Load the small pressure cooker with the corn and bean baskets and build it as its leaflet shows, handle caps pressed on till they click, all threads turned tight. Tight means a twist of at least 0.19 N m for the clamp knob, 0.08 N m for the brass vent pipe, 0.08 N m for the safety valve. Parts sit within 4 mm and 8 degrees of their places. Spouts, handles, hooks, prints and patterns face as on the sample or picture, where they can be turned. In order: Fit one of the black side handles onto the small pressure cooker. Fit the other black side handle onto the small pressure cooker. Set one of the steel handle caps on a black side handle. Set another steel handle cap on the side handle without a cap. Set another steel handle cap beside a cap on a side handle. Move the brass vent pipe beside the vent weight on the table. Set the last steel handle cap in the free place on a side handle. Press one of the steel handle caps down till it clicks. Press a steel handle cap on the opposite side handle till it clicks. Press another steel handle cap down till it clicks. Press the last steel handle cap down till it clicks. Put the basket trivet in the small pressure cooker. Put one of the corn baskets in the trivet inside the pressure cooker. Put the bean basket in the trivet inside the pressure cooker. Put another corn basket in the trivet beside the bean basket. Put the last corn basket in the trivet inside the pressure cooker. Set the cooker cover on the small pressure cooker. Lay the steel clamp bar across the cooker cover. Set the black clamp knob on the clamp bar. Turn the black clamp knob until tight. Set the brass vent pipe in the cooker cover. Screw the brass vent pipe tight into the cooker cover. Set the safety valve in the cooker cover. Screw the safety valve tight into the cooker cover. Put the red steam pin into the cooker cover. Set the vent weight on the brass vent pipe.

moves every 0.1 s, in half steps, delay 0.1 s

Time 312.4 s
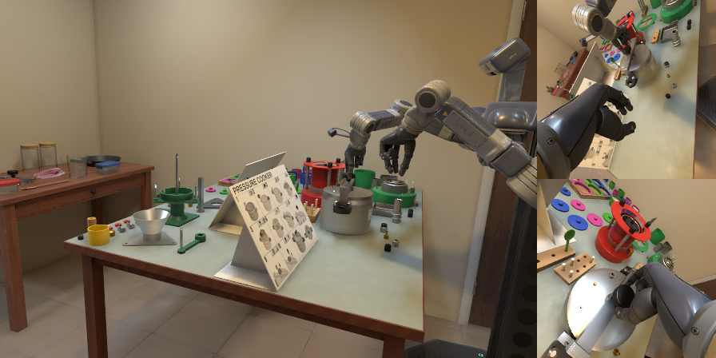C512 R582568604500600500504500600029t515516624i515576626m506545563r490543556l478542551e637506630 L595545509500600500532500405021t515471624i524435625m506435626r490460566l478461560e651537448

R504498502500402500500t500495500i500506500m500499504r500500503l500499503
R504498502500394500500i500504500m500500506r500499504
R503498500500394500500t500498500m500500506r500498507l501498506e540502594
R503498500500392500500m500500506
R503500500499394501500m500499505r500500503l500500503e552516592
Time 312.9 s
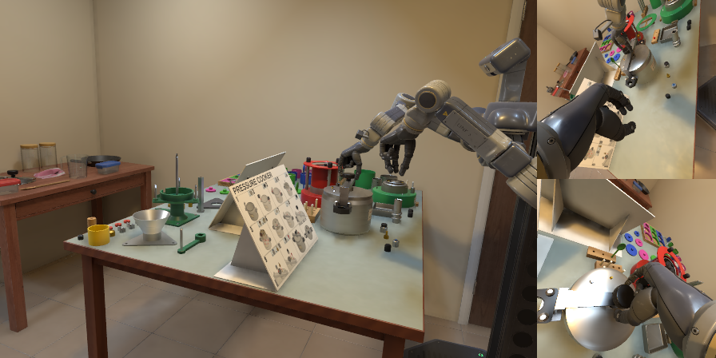C512 R582568604501600501418500558037t515511624i515582626m506544569r490541561l478540556e648501656 L595544510500600500531500405021t515471624i524435625m506435626r490460566l478461560e651537448

R503500500499400501500t500501500m500499504r500500502l500500502
R503498500500406500500r500500502l500500502e542534565
R501498501499412499500m500500501
R501498501497418500500
R501500501499422501500r500499501e508562526
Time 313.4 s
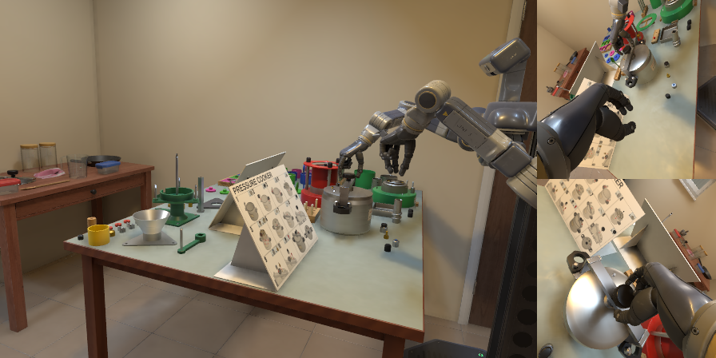C512 R582568604500600501403501478036t515512624i515582626m506543574r490541565l478539559e658508671 L595545509500600500532500405021t515471624i524435625m506435626r490460566l478461560e651538448

R501500501500422500500
R503500503500420500500e486554497
R504500502500418500500
R503500500501410501500e461542465 Le497500500
R503502500501400501500
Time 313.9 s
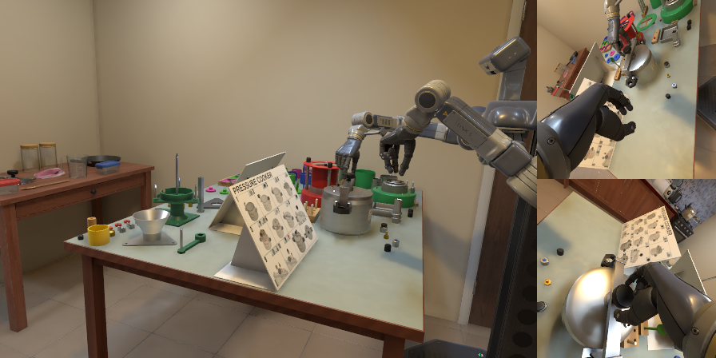C512 R582568604501600500452500412036t515512624i515582626m506543574r490540566l478539559e654526670 L595545510500600500532500405021t515471624i524435625m506435626r490460566l478461560e651537448

R503500500500394500500
R504498499500394500500e431496405
R506498500500410500500
R504498502501432501500
R504498502501462501500
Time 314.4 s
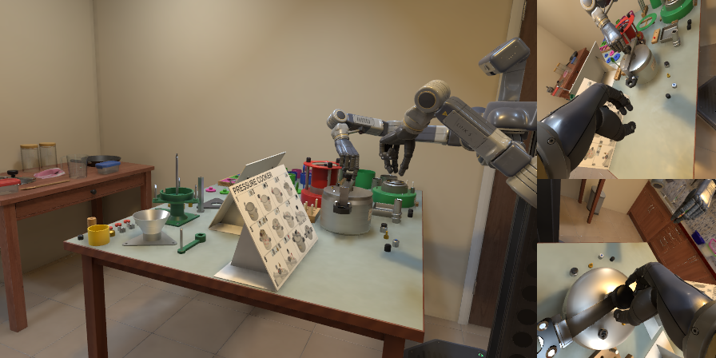C512 R582568604500600499534499406036t515512624i515582626m506543574r490540566l478539559e641527652 L594545509500600500532500405021t515471624i524435625m506435626r490460566l478461560e651537448

hold
R504500504501498501500
hold
Rt500503500i499497500
Rt500505500i499495500
